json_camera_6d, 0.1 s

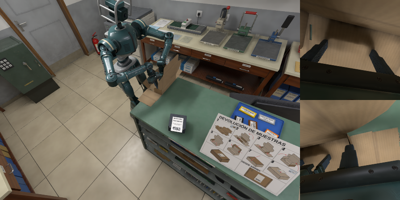R 68 -114 1193, 39 75 54, -60 65 -47, 0. L 149 -174 1327, 25 70 67, -60 65 -46, 105. Base. Camera 1786, -10 -64 -76
{"right": {"position": [0.068, -0.114, 1.193], "rotation": [0.696, 0.140, -0.704, -0.602, 0.648, -0.466], "gripper": 0.000}, "left": {"position": [0.149, -0.174, 1.327], "rotation": [0.760, 0.287, -0.583, -0.601, 0.650, -0.464], "gripper": 0.105}, "base": [0.000, 0.000, 0.000]}

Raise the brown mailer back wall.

{"right": {"position": [0.069, -0.107, 1.199], "rotation": [0.699, 0.146, -0.700, -0.602, 0.648, -0.467], "gripper": 0.000}, "left": {"position": [0.142, -0.183, 1.328], "rotation": [0.761, 0.285, -0.582, -0.603, 0.642, -0.474], "gripper": 0.089}, "base": [0.000, 0.000, 0.000]}
